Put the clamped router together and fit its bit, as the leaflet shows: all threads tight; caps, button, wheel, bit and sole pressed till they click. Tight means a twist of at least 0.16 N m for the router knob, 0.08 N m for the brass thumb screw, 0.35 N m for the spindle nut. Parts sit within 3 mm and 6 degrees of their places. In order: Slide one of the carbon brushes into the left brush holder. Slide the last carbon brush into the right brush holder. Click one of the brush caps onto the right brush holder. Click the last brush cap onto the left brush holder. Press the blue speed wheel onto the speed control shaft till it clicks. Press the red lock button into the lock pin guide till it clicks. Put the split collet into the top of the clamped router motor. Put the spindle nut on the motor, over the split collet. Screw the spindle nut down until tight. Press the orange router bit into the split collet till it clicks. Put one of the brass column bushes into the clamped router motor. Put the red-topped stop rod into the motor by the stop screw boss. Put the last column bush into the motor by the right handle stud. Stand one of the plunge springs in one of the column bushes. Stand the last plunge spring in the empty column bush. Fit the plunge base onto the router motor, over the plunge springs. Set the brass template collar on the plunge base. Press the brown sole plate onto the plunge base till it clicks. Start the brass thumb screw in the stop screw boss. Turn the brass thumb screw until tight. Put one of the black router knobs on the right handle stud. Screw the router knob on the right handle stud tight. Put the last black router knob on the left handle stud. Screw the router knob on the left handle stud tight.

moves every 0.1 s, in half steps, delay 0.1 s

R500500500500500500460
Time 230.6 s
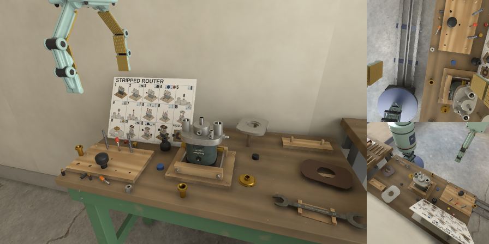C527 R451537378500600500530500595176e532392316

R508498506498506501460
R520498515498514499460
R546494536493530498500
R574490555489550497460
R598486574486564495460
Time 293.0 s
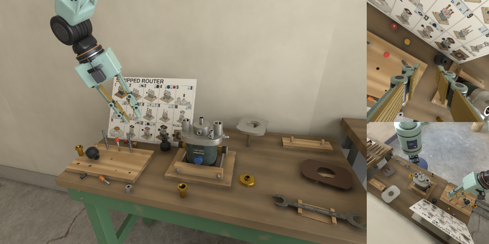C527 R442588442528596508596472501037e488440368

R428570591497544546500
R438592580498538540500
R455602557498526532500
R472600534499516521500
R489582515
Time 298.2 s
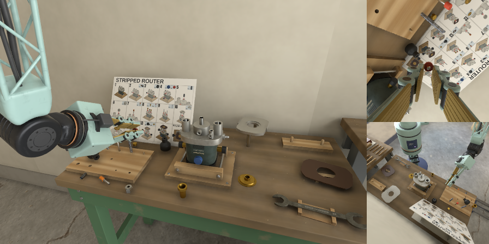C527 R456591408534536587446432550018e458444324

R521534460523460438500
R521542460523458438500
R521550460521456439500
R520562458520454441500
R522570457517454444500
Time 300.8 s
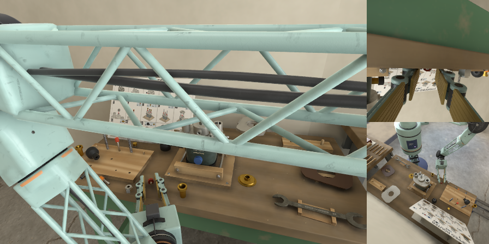C527 R466626387479508597402500479035e433514322

R500472500
R501466502
R501458502502508501500
R501454504503520505503
R500454506500538516500
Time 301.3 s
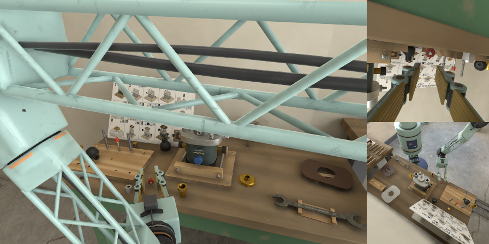C527 R467616388487507599401497487036e434503319

R500460508492554527500
R498468507484560535500
R499478504475558539500
R499486504470554543500
R499488504468550545500
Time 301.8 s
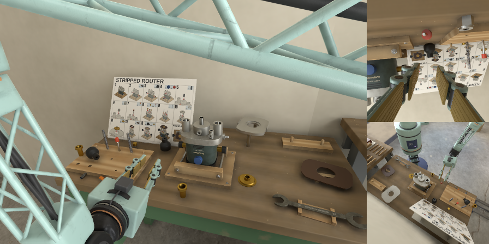C527 R467610390527523594410470533038e440472312

R497490505469548547500
R499492504469548547500
R498494507469548549500
R498496507471550549500
R500496506475552548500
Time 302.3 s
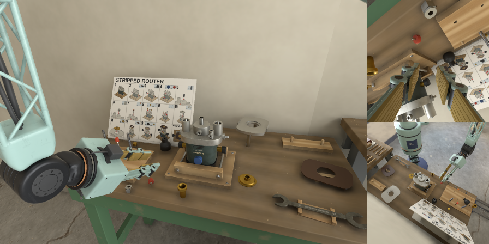C527 R466608391546562563458453577038e457444323

R498498509477554545500
R501498510482558542500
R499500511485562537500
R498504509485564531500
R501506510486566524500
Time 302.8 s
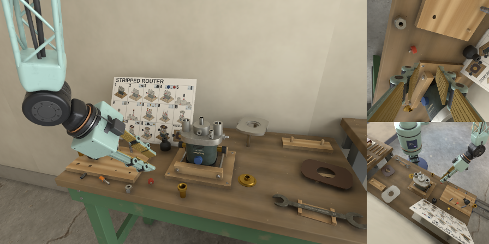C527 R465608393546583532514457589038e472433339

R500510508485568520500
R500514508482570517500
R502516508480568518500
R502518508478568520500
R502518508479566524500
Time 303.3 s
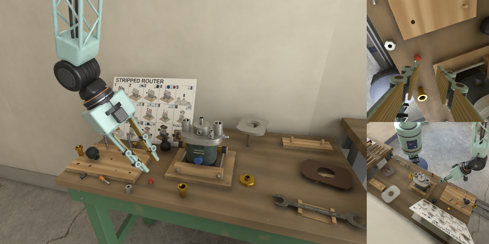C527 R465611395539592492570476567038e483436358

R500520508480564526500
R502520506484558525500
R502518506487548522500
R503514503492534517500
R504510501494522510500
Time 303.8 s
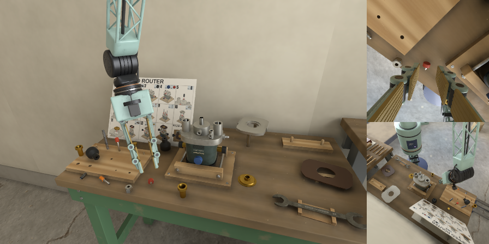C527 R464615397512594469595497530038e497437374

R502504499497510505500
R502502499
hold
hold
hold
hold
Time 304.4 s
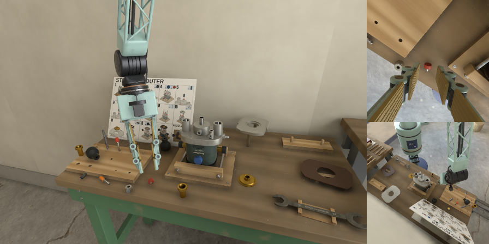C527 R464615397509594467597500526038e499437375

R501500498
hold
R499500498
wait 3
R502512493500502500500
R505524486500506500500
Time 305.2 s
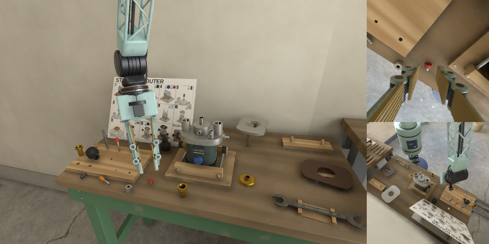C527 R465616396509594467597500525038e499437375

R504540484
R503544489501504502500
R501536496
R502522499500502500473
R500510500
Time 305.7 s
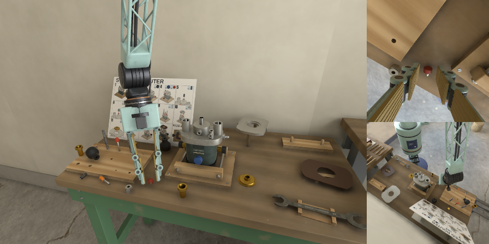C527 R465625394508594467598500522038e497443378

hold
hold
hold
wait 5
R499500502
hold
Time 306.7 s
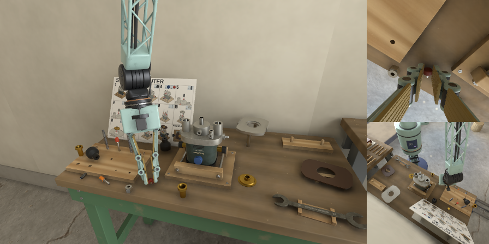C527 R465626394508594467598500522018e496443378

hold
hold
R500490500
R500480500
R500470500
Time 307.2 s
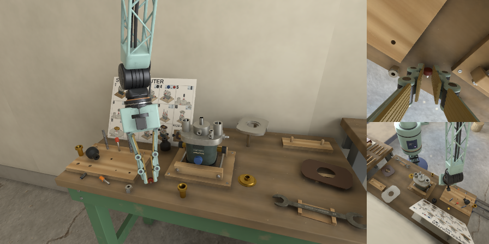C527 R465623394507594467598500522018e497442377

R502468499498498501500
R510462497501482502500
R518458497503464503500
R527458493503444505500
R533462493503430505500
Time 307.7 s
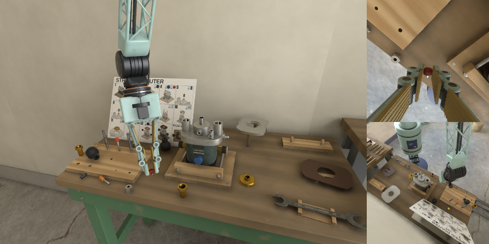C527 R469613393512595472586504550018e500432372

R537464492503424503500
R538464494503424503500
R538468494502424501500
R538470494500422500500
R538472494498422499500
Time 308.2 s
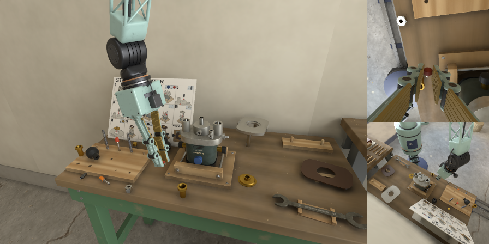C527 R479605392521596485540506592018e502421362

R538472494497422497500
R537472492495424495500
R535470493495424495500
R536472497494424493500
R538472496492424492500
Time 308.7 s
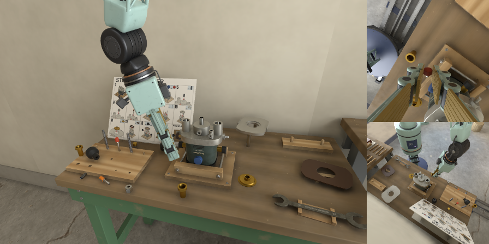C527 R488597390529596499471510595018e504412353

R538472496492424492500
R539472500492424492500
R542472502489426490500
R541472508489428488500
R541474514491438488500
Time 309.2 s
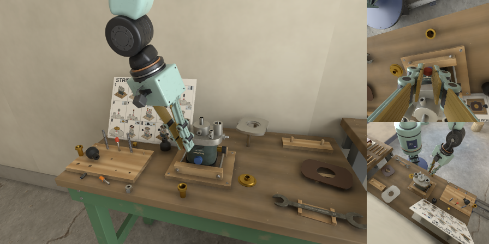C527 R499590391531594511418521553018e510404346

R536478520494450491500
R527486524497468495500
R517492525499484496500
R510496514
R503500505
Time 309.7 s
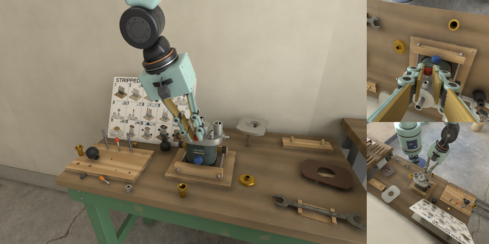C527 R505586396532593516408526529018e515401346

hold
hold
R502500506
R503500512
R504500515
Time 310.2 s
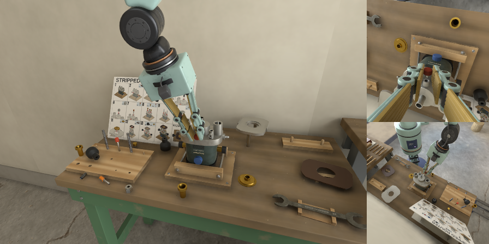C527 R506586397532593517408526529018e514401346

R504500514
R503500510
R502500508502500501500
hold
hold
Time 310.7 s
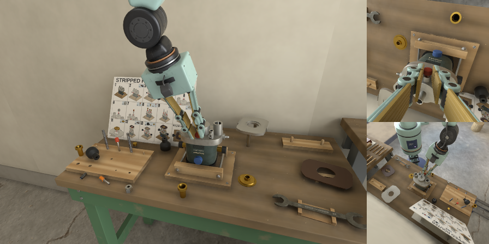C527 R506586399531593517408525530018e516401347

hold
R501500504
R502500506
R503500510
R503498510
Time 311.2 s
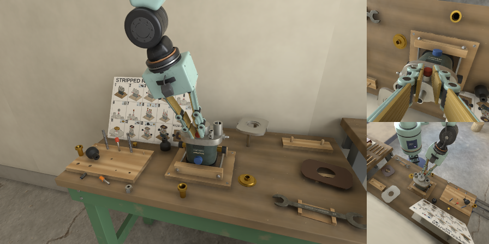C527 R507587401531593517408525529018e516401348

R503500512
R505502511
R506502515
R505504519
hold
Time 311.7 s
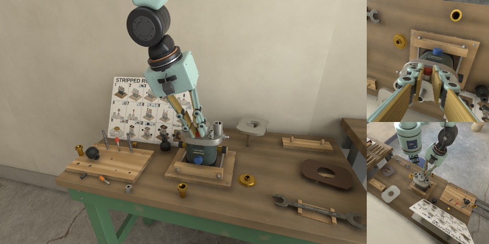C527 R507587401531594515408525530018e517402350

hold
R503502510
R501502504
R499500498
R499500496
